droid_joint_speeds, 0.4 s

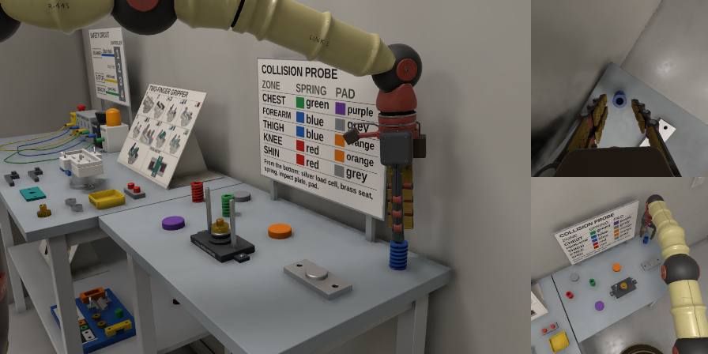R joints 4 72 6 34 -2 64 30, 893 -66 85, 6 -3 -100, -55 -84 -1, 50. Torso joints 327. Camera 467 -797 422, 23 93 -28, 97 -24 -3

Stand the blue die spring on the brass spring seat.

[0.00, 0.19, -0.03, -0.13, 0.00, -0.03, 0.00, 0.62, 0.000]
